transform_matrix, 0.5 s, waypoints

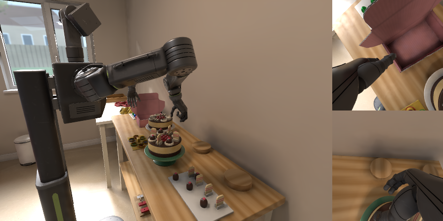R 479 -161 208, -12 44 -89, 64 -65 -41, 43, tips 13 12 104, 20 67 105, 5 68 105, -8 34 56, -18 33 50. L 455 303 211, -5 -71 -70, -7 -70 71, 11, tips 58 -74 73, 25 -94 100, 5 -101 106, -16 -95 100, -35 -81 87. Base. Camera -48 -823 486, 55 79 -27, 82 -57 0
right matrix: 0.756 0.643 -0.122 0.479 0.623 -0.649 0.436 -0.161 0.202 -0.406 -0.891 0.208; gripper: 0.043; thumb: 0.013 0.012 0.104; index: 0.020 0.067 0.105; middle: 0.005 0.068 0.105; ring: -0.008 0.034 0.056; little: -0.018 0.033 0.050
left matrix: 0.996 -0.069 -0.052 0.455 -0.086 -0.702 -0.707 0.303 0.012 0.709 -0.705 0.211; gripper: 0.011; thumb: 0.058 -0.074 0.073; index: 0.025 -0.094 0.100; middle: 0.005 -0.101 0.106; ring: -0.016 -0.095 0.100; little: -0.035 -0.081 0.087
base: 0.000 0.000 0.000

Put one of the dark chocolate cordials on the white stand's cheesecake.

right matrix: 0.237 0.967 -0.099 0.432 0.964 -0.220 0.151 -0.313 0.125 -0.131 -0.984 0.187; gripper: 0.044; thumb: 0.013 0.011 0.104; ring: -0.008 0.033 0.055
left matrix: 0.996 -0.067 -0.056 0.454 -0.087 -0.703 -0.706 0.304 0.008 0.708 -0.706 0.212; middle: 0.005 -0.100 0.106; ring: -0.016 -0.094 0.101
